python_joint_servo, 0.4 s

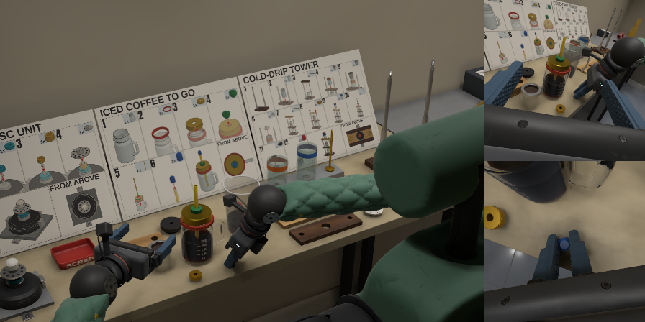R joints 69 38 -84 110 -125 70 43, 775 -35 818, 37 22 -90, 51 -86 0, 15. L joints 23 59 -28 125 -93 20 -21, 711 203 1012, 60 -80 -7, -80 -60 0, 100. Torso joints 631. Base. Camera -573 736 1979, 75 -44 -50, -51 -86 1
right.servo_j([1.213, 0.658, -1.459, 1.912, -2.184, 1.221, 0.758])
right.gripper.move(0.015)
left.servo_j([0.401, 1.022, -0.496, 2.190, -1.631, 0.342, -0.367])
left.gripper.move(0.100)
torso.move(0.631)
base.move(0.000, 0.000, 0.000)

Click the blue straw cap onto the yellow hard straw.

right.servo_j([1.217, 0.662, -1.456, 1.922, -2.178, 1.227, 0.760])
right.gripper.move(0.000)
